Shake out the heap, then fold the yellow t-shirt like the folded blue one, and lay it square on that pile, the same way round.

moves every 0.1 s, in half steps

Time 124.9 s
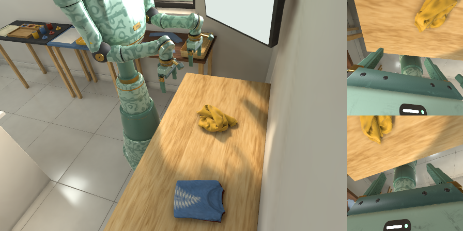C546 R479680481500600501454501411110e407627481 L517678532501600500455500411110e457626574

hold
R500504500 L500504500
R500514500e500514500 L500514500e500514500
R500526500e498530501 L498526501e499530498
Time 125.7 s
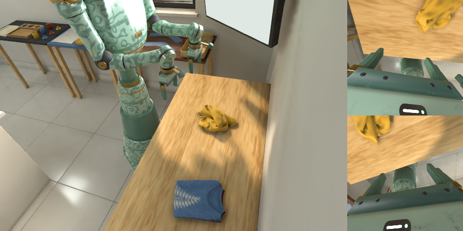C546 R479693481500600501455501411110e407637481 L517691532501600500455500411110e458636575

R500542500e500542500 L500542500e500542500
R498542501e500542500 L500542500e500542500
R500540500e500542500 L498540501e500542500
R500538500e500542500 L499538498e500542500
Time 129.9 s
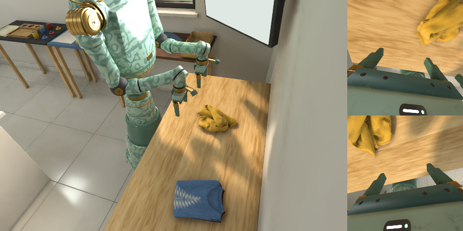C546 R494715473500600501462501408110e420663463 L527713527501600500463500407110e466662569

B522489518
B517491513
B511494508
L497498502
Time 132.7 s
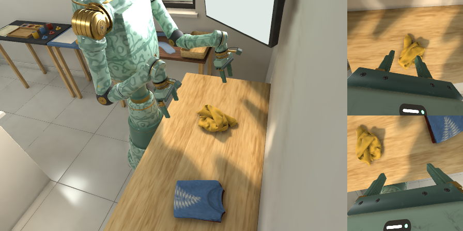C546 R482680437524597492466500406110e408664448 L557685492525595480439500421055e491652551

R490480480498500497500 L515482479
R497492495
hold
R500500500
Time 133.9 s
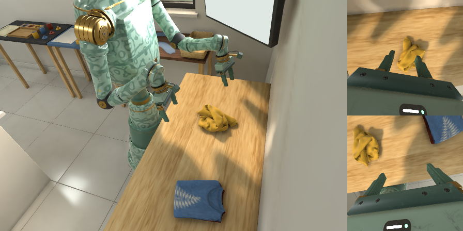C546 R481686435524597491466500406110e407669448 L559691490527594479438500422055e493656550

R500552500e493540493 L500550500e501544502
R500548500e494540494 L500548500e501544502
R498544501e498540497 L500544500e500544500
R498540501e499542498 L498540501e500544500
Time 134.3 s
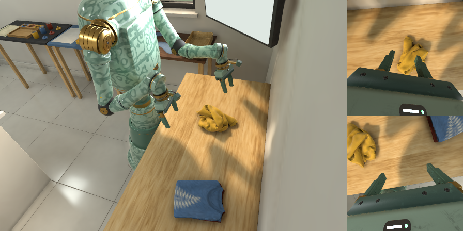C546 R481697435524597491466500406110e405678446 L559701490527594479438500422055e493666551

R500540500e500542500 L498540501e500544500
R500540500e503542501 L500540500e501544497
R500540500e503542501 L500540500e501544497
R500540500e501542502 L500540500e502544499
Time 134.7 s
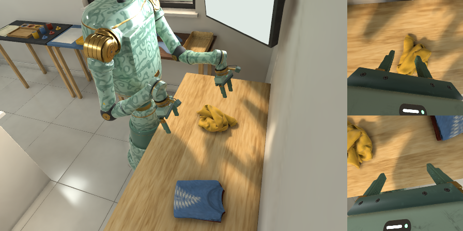C546 R482706435524597491466500406110e405687446 L559711490527594479438500422055e493676551

R498540501e500540500 L500540500e502544499
R498542501e500542500 L498540501e502544499
R500542500e501542497 L498542501e502546499
R500542500e501542497 L500544500e502546499
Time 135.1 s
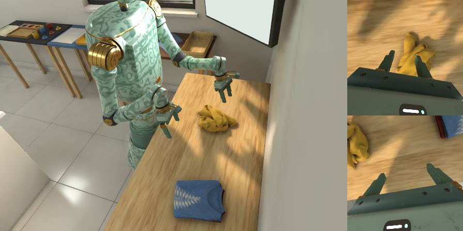C546 R482715435524597491466500406110e405696446 L559720490527594479438500422055e493686551

R500540500e503542501 L500540500e501546497
R498540501e501542502 L500538500e501546497
R498540501e501542502 L500538500e502546499
R500534500e506542506 L498534501e502546496
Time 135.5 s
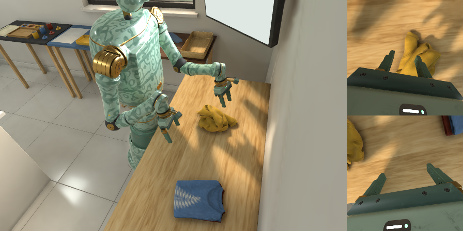C546 R481724435524597491466500406110e405706446 L559729490527594479438500422055e494696550

R500524500e511540510 L500524500e501540494
Re508524505 L500512500e502522496
hold
hold
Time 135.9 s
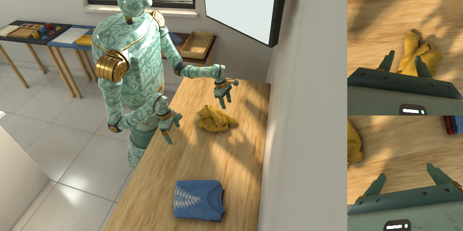C546 R481726436525597491466500406110e407711447 L559731490527594479438500422055e494702549

L498500501
R500502500
hold
L504510495
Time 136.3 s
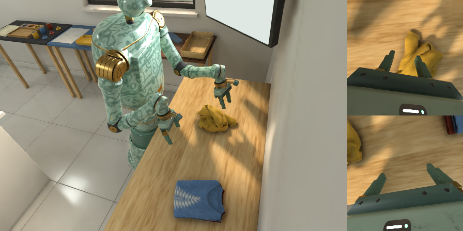C546 R481726435524597491466500406110e407711447 L559731490527594479438500422055e494702549

L513524487
L519532481
L517534479
L515532483
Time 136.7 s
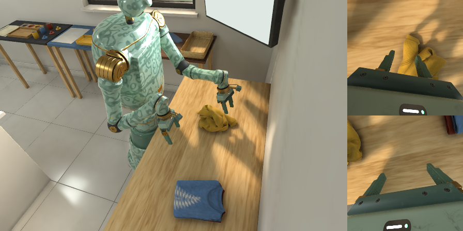C546 R482726435524597491466500406110e407711447 L563738486526594479438500422055e497699548

L513530487499502498500
L511530488
L508528490
L501528494
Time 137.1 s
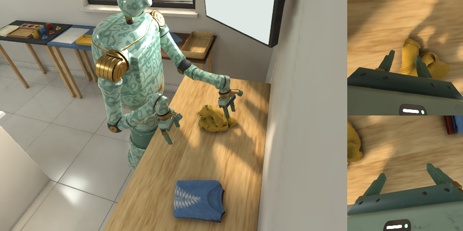C546 R482726435524597491466500406110e407711447 L565745484527594479437500422055e499698547

L499526498
L498524501
L500522500
L500524500
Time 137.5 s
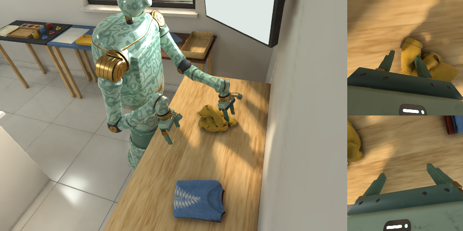C546 R481726436524597491466500406110e407711447 L565750484527594479437500422055e500698548

L500522500
L498520501
L498518501
L498514501
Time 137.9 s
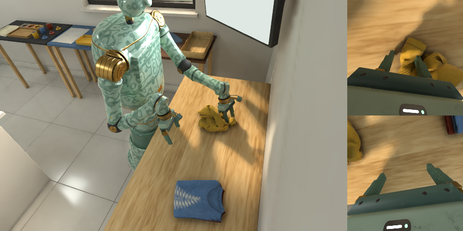C546 R481726436524597491466500406110e407711447 L565754484527594478437500422055e500698548

hold
L499508503
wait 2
L499508503503500501491
hold
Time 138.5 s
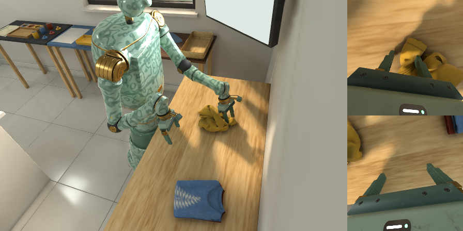C546 R481726436524597491466500406110e407711447 L565754483527594478437499422055e500698548

hold
hold
L501508504502500499490
hold
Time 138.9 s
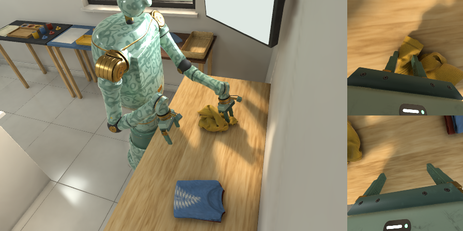C546 R481726435524597491466500406110e407711447 L565754483527594478437499422037e500698548

hold
hold
L501508504503500501490
hold
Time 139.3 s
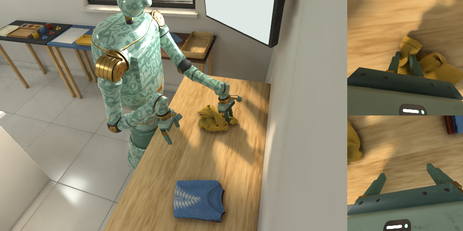C546 R481726435525597491466500406110e407711447 L565754483526594478437499422027e500698548

hold
hold
L501506504502500499490
hold
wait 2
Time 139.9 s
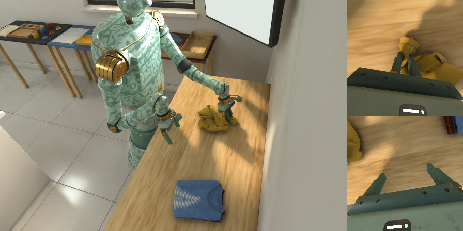C546 R481726436524597491466500406110e407711447 L565754483527594478437500423018e500698548

L501508504503500501491
hold
hold
hold
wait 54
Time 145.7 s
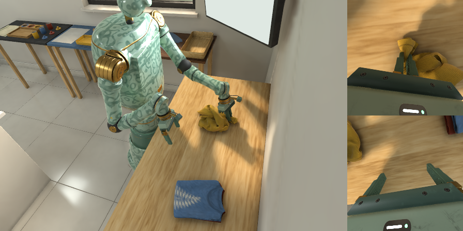C546 R481726436524597491466500406110e407711447 L565754483527594478437500423009e500698548

L503488505
L505468508502498503500
L506454506502498503495
L503454505
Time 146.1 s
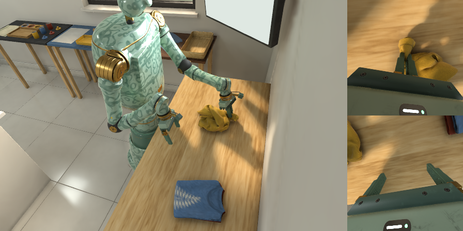C546 R482726436524597491466500406110e407711447 L566747485525594479437500422005e500697547

L503458505501500502500
L502464506502498503500
L503466505498488504500
L503470505492474503500
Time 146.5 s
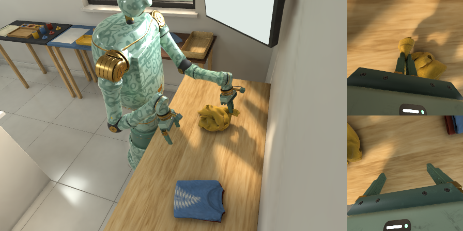C546 R482726435524597491466500406110e407711447 L567739486525595480443497418005e500697546

L502472506489468502500
L502472506488468503500
L501472504488468503500
L499472506489468502500
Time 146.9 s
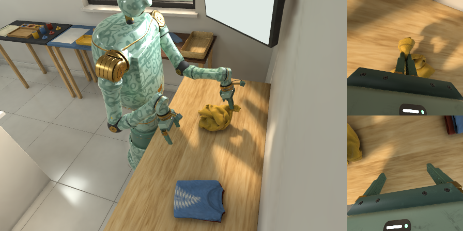C546 R482726436524597491466500406110e407711447 L567733487528593477464488407005e497698545

L499472506489468502500
L498474508489468502500e485506495
L498474508487466502500
L498472508488466503500
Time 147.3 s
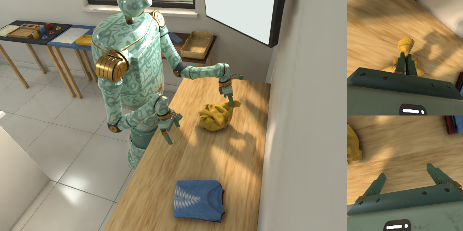C546 R481726436524597491466500406110e407711447 L566727489532592476489478403005e493700543

L495474508488468503500
L494476509489468502500e485504495
L494476509489468502500e493504504
L495478510489468502500e497504507
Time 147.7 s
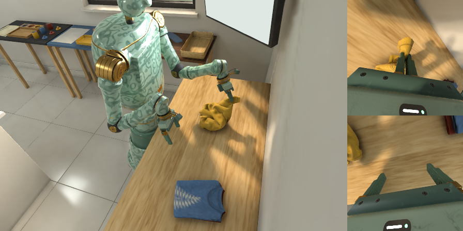C546 R481726435524597491466500406110e407711447 L565722491536590476512470405005e490700542

L494480509488468503500e494506506
L492480510488468503500e490504499
L492480510488466503500e487504499
L492482510488466503500e491504501
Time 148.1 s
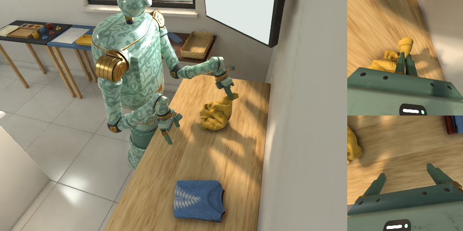C546 R481726435524597491466500406110e407711447 L564717493540589477536462415005e488701542

L489486509489468502500e493506507
L489486512489468502500e493506507
L489486512488468503500e493506507
L488488510488468503500e493506507
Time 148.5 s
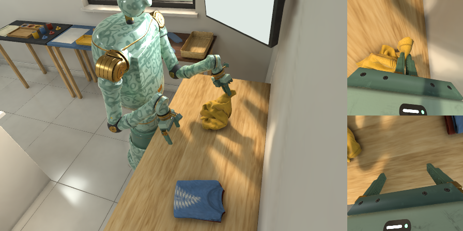C546 R481726436524597491466500406110e407711447 L561715495543588479556456430005e487703543

L486490512488468503500e491506508
L486492512488468503500e491506508
L486494512489468502500e491506508
L487496513489468502500e490506507
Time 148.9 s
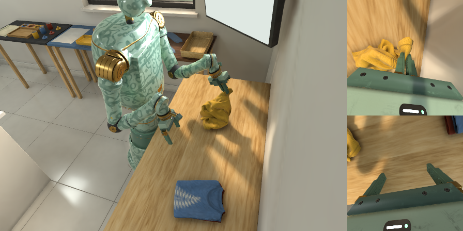C546 R481726436524597491466500406110e407711447 L558713498546587482571451449005e485704545

L491498508494480502500e492504505
Le497502502
L500500500
hold
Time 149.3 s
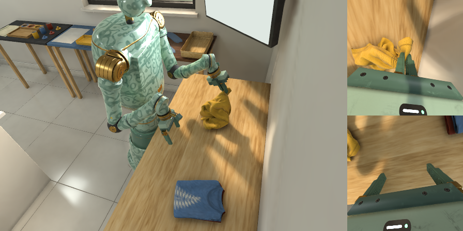C546 R481726435524597491466500406110e407711447 L557713498547587483574451454005e484704546

hold
R500496500 L500496500
R500490500e501492502 L500488500e498492501
R500482500e498482501 L500480500e499482503
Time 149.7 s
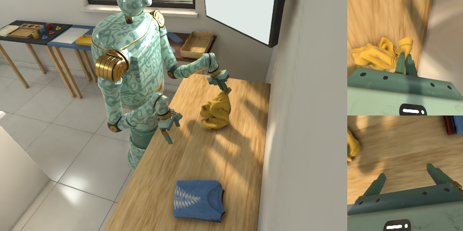C546 R482725435525597491466500406110e407710447 L558711498547587483574451454005e484704546

R498474501e497474499 L497474499e498474504
R498470501e498470501 L498470501e498468504
R500464500e500464500 L498464501497498499500e498462504
R500456500e501460502 L500458500e497458502
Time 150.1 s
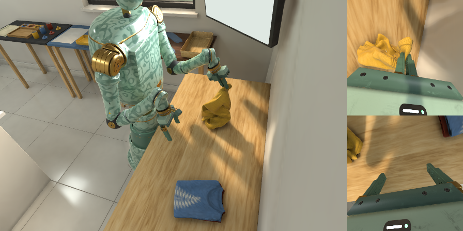C546 R482717436524597491466500406110e407704448 L557704498547586483574450455005e484697546

R500450500e503458505 L500450500500500500500e499454498
R498446501e509460511 L498446501e501452494
R500450500e507460510 L498450501e499454496
R500454500e502460503 L500454500e499456498
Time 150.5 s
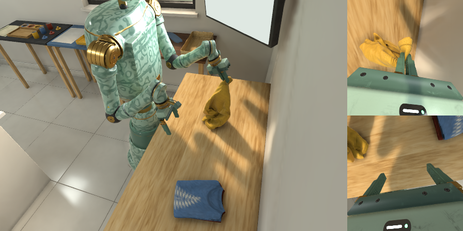C546 R482706436525597491466500406110e409695449 L557693498547587483574451455005e483686546

R500458500e498460501 L500458500e498456501
R499460498e497458499 L500460500e499458503
R498458501e497458499 L500458500e499456503
R498458501e498458501 L498456501e498458501
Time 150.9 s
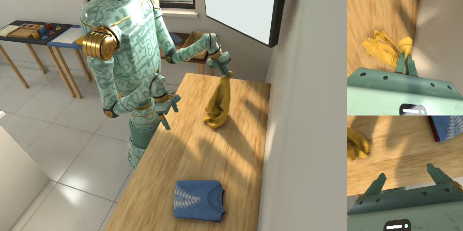C546 R481697436525597491466500406110e409685449 L557684498547587483574451455005e483676546

R500460500e497458499 L498460501e499458503
R500458500e499458498 L500460500e499458503
R500458500e497458499 L500460500e499458503
R500458500e498458501 L500456500e498456501
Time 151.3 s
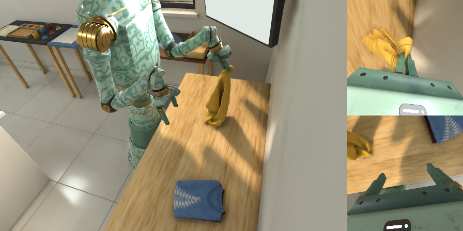C546 R482688435524597491466500406110e409676449 L557675498547587483574451455005e483667546

R498458501e497456499 L498456501e498456501
R498456501e500458500 L498456501e498456501
R500456500e499458498 L500458500e499458503
R500456500e501458502 L500456500e500458500
